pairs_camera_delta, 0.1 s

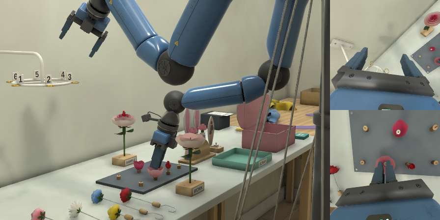R -30 180 1666, -28 92 27, 38 -15 91, 10. L -267 -206 1542, -51 64 58, 84 51 18, 94. Base. Camera 1296, 0 -99 -16

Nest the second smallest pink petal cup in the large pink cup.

R: position x=-3 y=+6 z=+2 rotation rx=+0.0 ry=+0.0 rz=+0.2 | L: position x=+0 y=+0 z=+0 | base forward=+0 left=+0 turn_left=+0.0
